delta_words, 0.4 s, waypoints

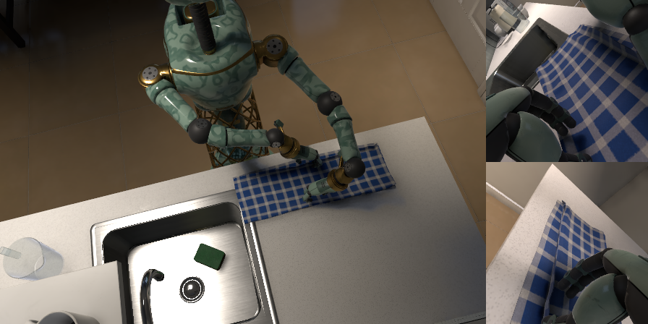R 66 1237 549, -1 100 0, 99 1 -16, 32, tips 13 17 105, 18 61 105, 3 62 105. L 90 1240 436, 1 100 0, 97 -1 25, 32, tips 13 -17 104, 18 -61 105, 4 -62 105. Camera 2182, -10 91 41, 99 11 0

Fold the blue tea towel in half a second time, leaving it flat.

R right 3 down 18 near 8 ccw 2 open 1t500500500i500500500m500500500 L right 1 down 16 open 1t500500500i500500500m500500500
